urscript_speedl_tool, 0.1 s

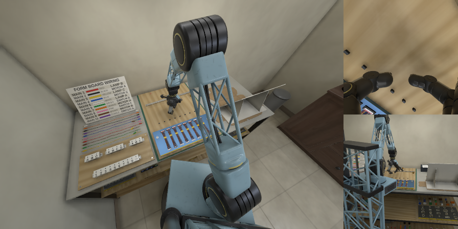R 14 778 622, 4 100 1, 37 -2 93, 27, tips 0 -26 158, 30 119 162, 0 24 160, -30 125 157. Base. Head 7 54. Camera 828, 0 81 59, 100 0 0

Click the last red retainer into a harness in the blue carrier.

speedl(in_tool([0.145, 0.169, 0.002, 0.06, -0.05, -1.22]), a=5)
rq_move(209)
set_thumb([0.000, 0.000, 0.000])
set_index([0.000, 0.000, 0.000])
set_middle([0.000, 0.000, 0.000])
set_ring([0.000, 0.000, 0.000])
set_base([0.000, 0.000, 0.00])
set_head([0.00, 0.00])
